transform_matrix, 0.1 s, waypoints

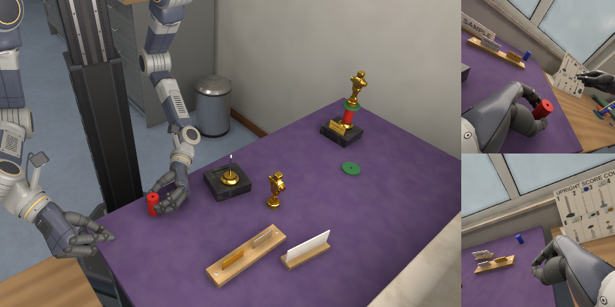R 532 -124 141, 14 81 -57, 99 -17 0, 0, tips 14 38 124, 19 49 125, 6 44 68, -10 41 60, -21 40 55. L 390 16 36, 27 -92 -28, -96 -28 -1, 24, tips 16 -26 124, 24 -65 125, 7 -66 125, -10 -42 56, -22 -42 50. Base. Camera 1041 -137 774, -66 38 -65, 47 88 5
right matrix: 0.095 0.986 0.139 0.532 0.565 -0.168 0.808 -0.124 0.819 0.002 -0.573 0.141; gripper: 0.000; thumb: 0.014 0.038 0.124; index: 0.019 0.049 0.125; middle: 0.006 0.044 0.068; ring: -0.010 0.041 0.060; little: -0.021 0.040 0.055
left matrix: 0.073 -0.960 0.271 0.390 -0.275 -0.281 -0.920 0.016 0.959 -0.007 -0.284 0.036; gripper: 0.024; thumb: 0.016 -0.026 0.124; index: 0.024 -0.065 0.125; middle: 0.007 -0.066 0.125; ring: -0.010 -0.042 0.056; little: -0.022 -0.042 0.050
base: 0.000 0.000 0.000

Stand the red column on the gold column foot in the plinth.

right matrix: 0.101 0.986 0.135 0.531 0.568 -0.169 0.805 -0.124 0.817 -0.005 -0.577 0.141; thumb: 0.014 0.035 0.123; index: 0.019 0.057 0.126; middle: 0.006 0.044 0.069; ring: -0.010 0.041 0.061; little: -0.022 0.040 0.055
left matrix: 0.072 -0.961 0.267 0.390 -0.268 -0.276 -0.923 0.016 0.961 -0.005 -0.278 0.036; gripper: 0.010; thumb: 0.016 -0.031 0.123; index: 0.024 -0.062 0.125; middle: 0.006 -0.063 0.124; ring: -0.010 -0.041 0.057; little: -0.021 -0.042 0.051
